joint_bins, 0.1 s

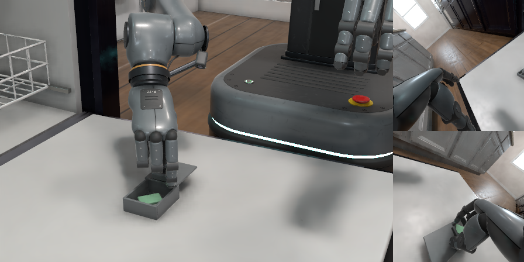R joints 9 29 -39 97 23 -48 10, 529 -106 52, 0 3 -100, 85 53 2, 19, tips 17 22 123, 26 71 125, 6 44 75, -13 40 67. L joints 10 12 -19 127 0 -98 25, 513 166 291, 0 0 -100, -100 0 0, 96, tips 17 13 122, 29 -106 123, 6 -107 125, -18 -107 121. Torso joints 169. Camera 1179 274 473, -81 -40 -42, -45 89 2

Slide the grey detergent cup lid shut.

133 127 128 122 132 128 126 50 128 128 128 128 128 128 128 128 128 128 128 128 128 128 128 128 128 128 128 255 128 128 128 128 128 128 128 128 128 128 128 128 128
